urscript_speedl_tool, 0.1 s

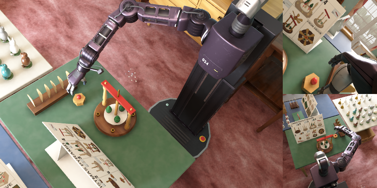R -152 1147 676, 1 100 0, -70 1 -71, 68, tips 12 -1 104, 20 80 106, 6 80 105, -8 34 55, -18 33 50. Base. Camera 1284, 12 86 50, 99 -14 0

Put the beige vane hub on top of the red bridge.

speedl(in_tool([0.008, 0.003, 0.188, 0.00, 0.00, 0.00]), a=5)
rq_move(40)
set_thumb([0.000, 0.000, 0.000])
set_index([0.000, 0.000, 0.000])
set_middle([0.000, 0.000, 0.000])
set_ring([0.000, 0.000, 0.000])
set_little([0.000, 0.000, 0.000])
set_base([0.000, 0.000, 0.00])
